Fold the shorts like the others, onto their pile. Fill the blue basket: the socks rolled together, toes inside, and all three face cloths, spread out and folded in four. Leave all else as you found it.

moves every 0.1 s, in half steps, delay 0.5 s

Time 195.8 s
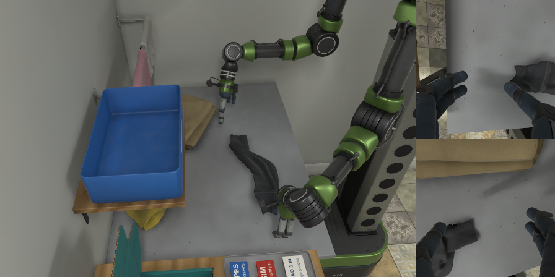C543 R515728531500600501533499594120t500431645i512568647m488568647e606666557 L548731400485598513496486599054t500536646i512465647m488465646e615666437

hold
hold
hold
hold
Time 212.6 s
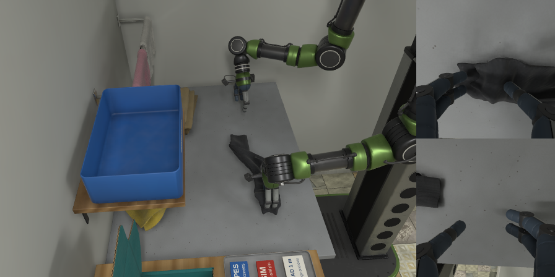C543 R532730544500600500479500598060t500461645i512538647m488537646e609666532 L546745433500600503496497600055t500536646i512464647m488464646e630667418

hold
hold
Lm500500501
hold
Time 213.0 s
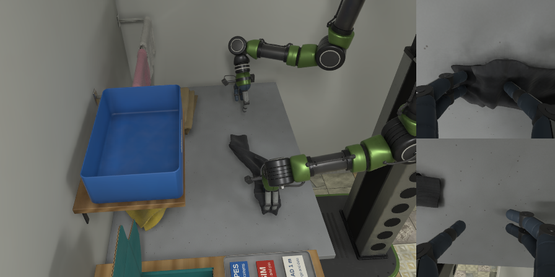C543 R532730544500600500479500598060t500461645i512538647m488537646e609666532 L546748434500600503496497600055t500536646i512464647m488464646e630667418

Lt500501499
hold
Lt500498499i500501500m500501500
Lt500494500i500504500m500504500
Lt500490499i500507499m500507499
Lt500489499i500508499m500508500
Lt500489498i500510499m500510499
L502504500502500500500t500493499i500506499m500507500
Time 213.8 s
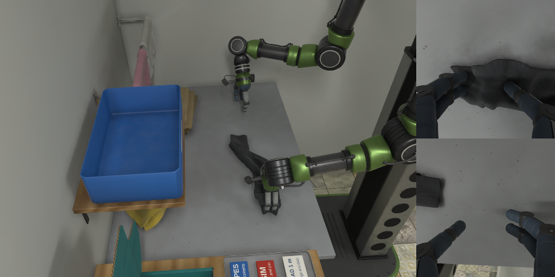C543 R532730544500600500479500598060t500461645i512538647m488537646e609666532 L546748434500600503496497600055t500537645i512465646m488464646e630667418

Lt500497500i500504500m500505500
hold
Lt500501501m500501501
Lt500501501
